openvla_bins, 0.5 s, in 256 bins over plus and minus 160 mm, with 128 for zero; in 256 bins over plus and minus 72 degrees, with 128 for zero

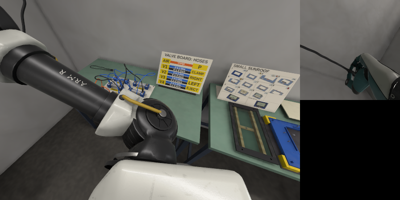R -387 -464 39, -43 -74 52, -88 20 -44, 1, tips 18 36 106, 19 57 107, 7 45 63, -10 43 55, -22 42 50. Base. Head -85 49. Camera 680, 0 -66 -76

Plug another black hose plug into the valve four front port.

128 128 128 128 128 128 0 128 128 128 128 128 128 128 128 128 128 128 128 128 128 128 128 128 128 128 128
